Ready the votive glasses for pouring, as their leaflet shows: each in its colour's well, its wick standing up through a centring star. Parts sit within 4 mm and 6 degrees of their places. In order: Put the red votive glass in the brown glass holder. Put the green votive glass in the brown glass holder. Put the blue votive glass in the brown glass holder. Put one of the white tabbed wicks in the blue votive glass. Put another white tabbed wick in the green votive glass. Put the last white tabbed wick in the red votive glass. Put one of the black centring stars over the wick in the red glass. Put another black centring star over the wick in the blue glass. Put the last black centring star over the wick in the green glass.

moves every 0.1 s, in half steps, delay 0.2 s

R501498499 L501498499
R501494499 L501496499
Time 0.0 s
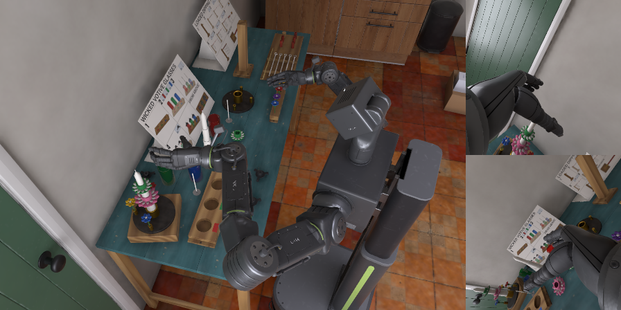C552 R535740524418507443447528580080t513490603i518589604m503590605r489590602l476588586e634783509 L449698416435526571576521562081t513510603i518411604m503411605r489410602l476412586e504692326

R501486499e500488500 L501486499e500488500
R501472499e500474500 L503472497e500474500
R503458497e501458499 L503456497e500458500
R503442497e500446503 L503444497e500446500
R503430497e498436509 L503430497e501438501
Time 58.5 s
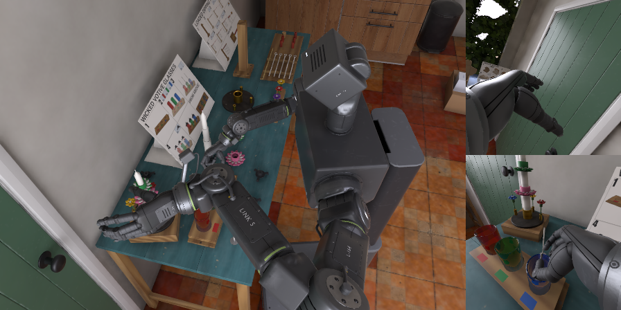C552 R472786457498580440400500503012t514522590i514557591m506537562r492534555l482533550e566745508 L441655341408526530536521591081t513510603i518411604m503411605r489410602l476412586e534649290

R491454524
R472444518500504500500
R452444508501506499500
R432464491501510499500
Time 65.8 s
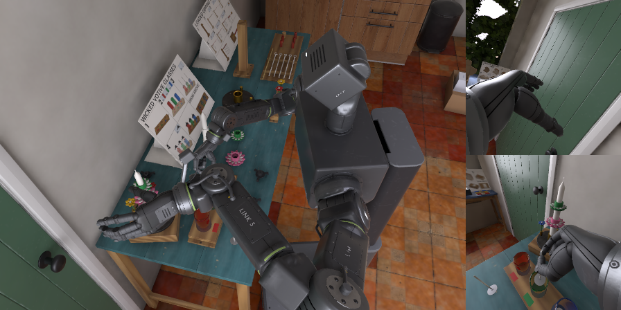C552 R468760434512581443402500481000t514529590i516543592m506537561r492534553l482533549e545748505 L441655341408526530536521591081t513510603i518411604m503411605r489410602l476412586e534649290

R498536496
R500554497
R499568499
R500576500e523518481
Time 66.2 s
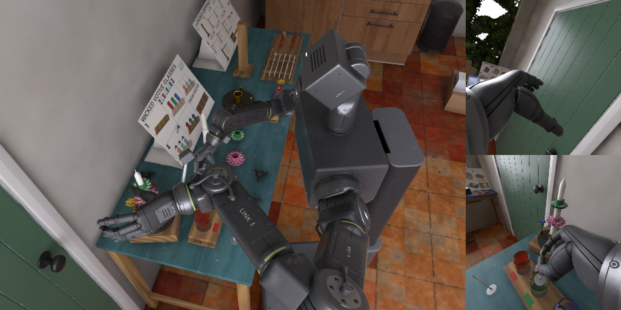C552 R468764434512581443402500480000t514529590i516543592m506537561r492534553l482533549e546749504 L441655341408526530536521591081t513510603i518411604m503411605r489410602l476412586e534649290

R503576500
R503572500
R503562500
R503554500
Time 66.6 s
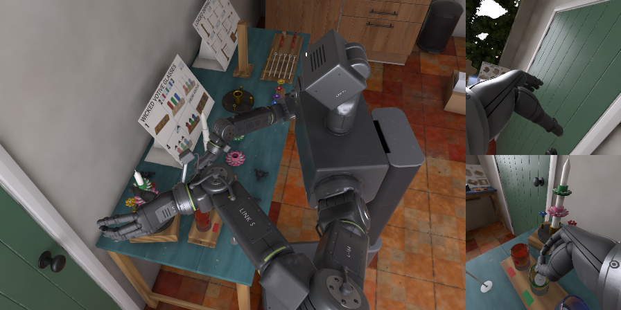C552 R467776434512581442402500480000t514529590i516543592m506537561r492534553l482533549e549751502 L441655341408526530536521591081t513510603i518411604m503411605r489410602l476412586e534649290

R503544500
R501534501
R501524501
R501518501
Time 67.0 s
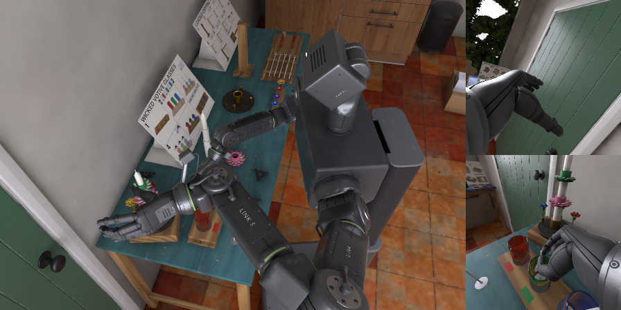C552 R468784433512581443402500480000t514529590i516543592m506537561r492534553l482533549e551752500 L441655341408526530536521591081t513510603i518411604m503411605r489410602l476412586e534649290

R501512501
R503510500
hold
R503502500
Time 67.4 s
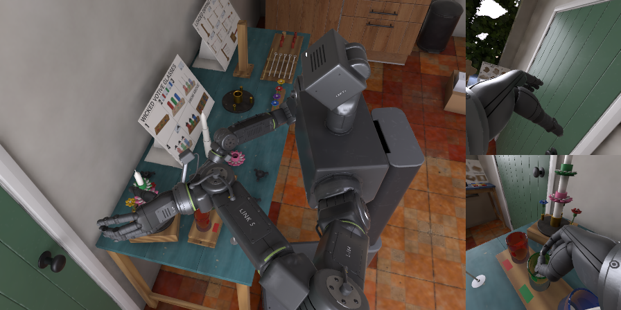C552 R467786434512581443402500480000t514529590i516543592m506537561r492534553l482533549e551753500 L441655341408526530536521591081t513510603i518411604m503411605r489410602l476412586e534649290

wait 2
Ri500500499
Rt500499500i500499500
Ri500501500
Rt500498500i500502501
Rt500498500i500503500
Rt500497500i499503500
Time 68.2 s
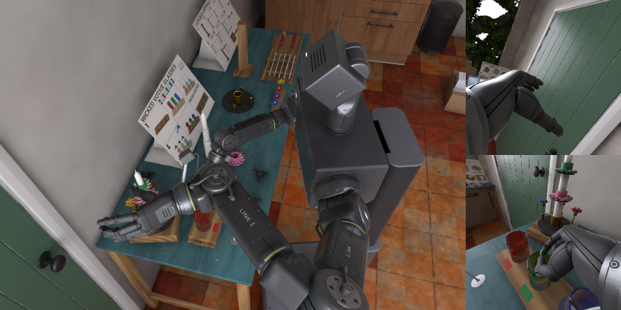C552 R468787434512581443402500481000t514528590i516543592m506537561r492534553l482533549e551753500 L441655341408526530536521591081t513510603i518411604m503411605r489410602l476412586e534649290

Rt500492501i499511500m500500501r500500501
Rt500493500i499512500l500500501
Rt500496500i499509500r500500502
Rt500500499i499504500m500500501
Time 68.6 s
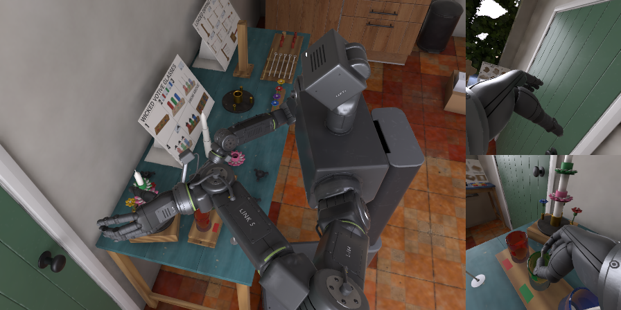C552 R468787434512581443402500481010t514522591i515553592m506537561r492534554l482533549e551753500 L441655341408526530536521591081t513510603i518411604m503411605r489410602l476412586e534649290

Rt500501500
Rl501500500
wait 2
R499492507
R499484513
R502468515500496500500
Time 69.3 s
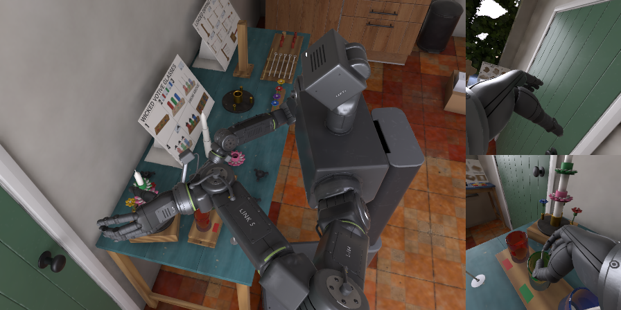C552 R468786434512581443402500481012t514522590i514557592m506537562r492534555l482533550e551753500 L441655341408526530536521591081t513510603i518411604m503411605r489410602l476412586e534649290

R509456508500494500500
R522448479500486500500
R537446445500480500500
R552456412499474501500
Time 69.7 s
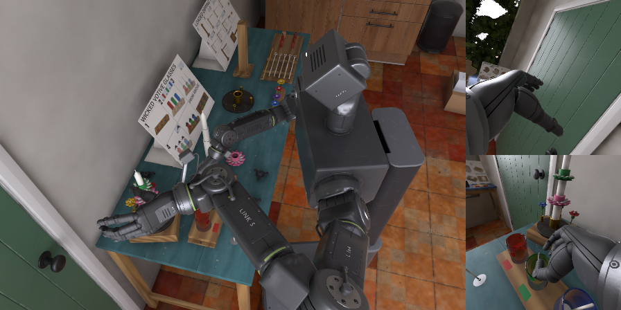C552 R468781435513581443402500478012t514522590i514557592m506537562r492534555l482533550e550751502 L441655342408526530536521591081t513510603i518411604m503411605r489410602l476412586e534649290

R562470391499472501500
R565496383499470501500
R563522384500470500500
R561550393499470499500
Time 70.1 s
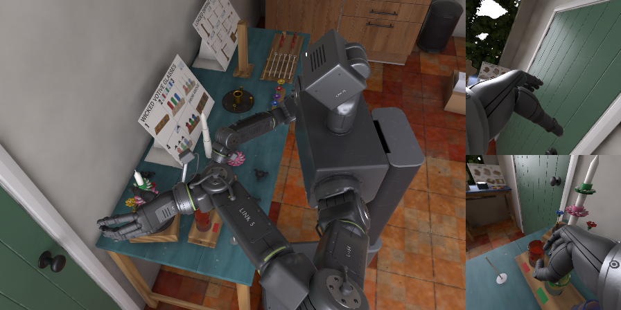C552 R477776420521581445406500465012t514522590i514557592m506537562r492534555l482533550e548753498 L441655341408526530536521591081t513510603i518411604m503411605r489410602l476412586e534649290

R553566405499470499500
R544564423500476500500
R532552445500482500500
R521532468
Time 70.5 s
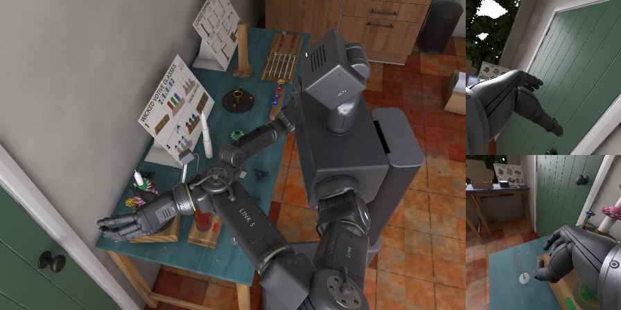C552 R485784405529581449413500451012t514522590i514557592m506537562r492534555l482533550e547758490 L441655341408526530536521591081t513510603i518411604m503411605r489410602l476412586e534649290

R511516485499494501500
hold
R503502500
hold
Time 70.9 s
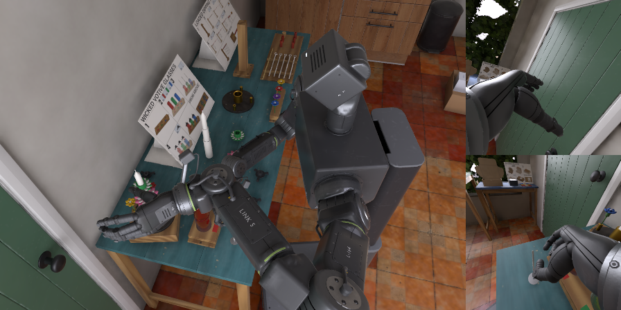C552 R487788400531581450416500446012t514522590i514557592m506537562r492534555l482533550e546759488 L441655341408526530536521591081t513510603i518411604m503411605r489410602l476412586e534649290

hold
R507502495
R512504490
R516506482
R518508481
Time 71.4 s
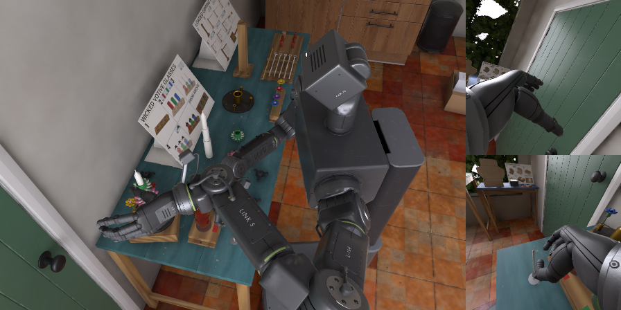C552 R488789400531581450416500446012t514522590i514557592m506537562r492534555l482533550e547759487 L441655341408526530536521591081t513510603i518411604m503411605r489410602l476412586e534649290

R514506485501500499500
R510504493
hold
hold
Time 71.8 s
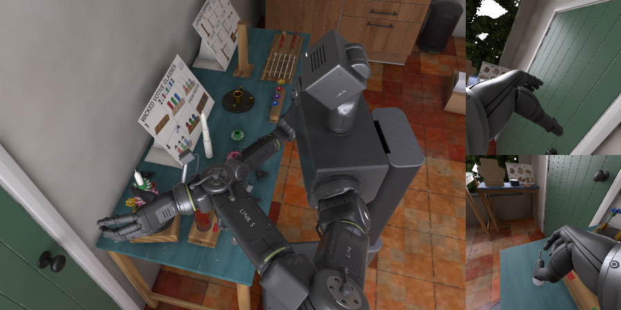C552 R490790397531581450416500446012t514522590i514557592m506537562r492534555l482533550e548760485 L441655341408526530536521591081t513510603i518411604m503411605r489410602l476412586e534649290

hold
Rt500503500i500497500
Rt501505500i501495500
Ri501495500
Rt500503500i501495500
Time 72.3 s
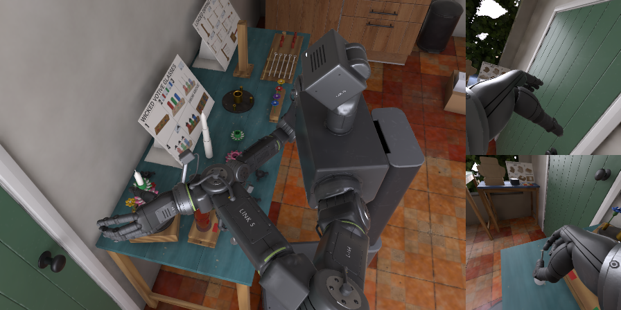C552 R490790397532581451416501446009t514524590i515554592m506537562r492534555l482533550e548760485 L441655341408526530536521591081t513510603i518411604m503411605r489410602l476412586e534649290

Ri501495500
Rt499501500i500495500
Rt500502500i500495500
Rt500503500i500495500
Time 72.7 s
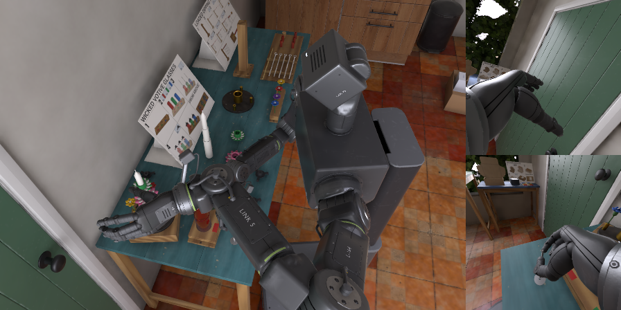C552 R490790397532581451416500446003t514527590i516548592m506537562r492534555l482533550e548760485 L441655341408526530536521591081t513510603i518411604m503411605r489410602l476412586e534649290

Rt500504500i500495499
Rt500504500i500497499
Rt500502500i500499500
Rt500500499i500499499m500500499
Rr500500499l500500499
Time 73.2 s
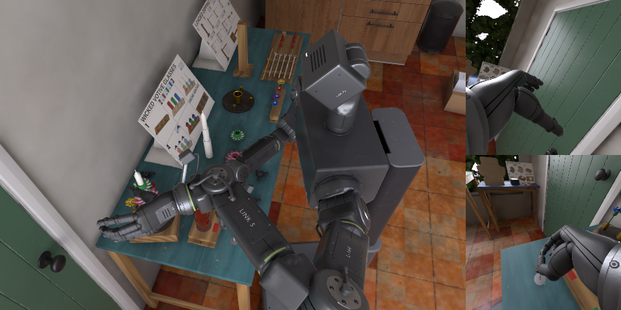C552 R490790397532581451416500446000t514530591i516544592m506537562r492534555l482533550e548760485 L441655341408526530536521591081t513510603i518411604m503411605r489410602l476412586e534649290

Rt500501499i500497499m500500498
Rr500500498
Rl500500499
hold
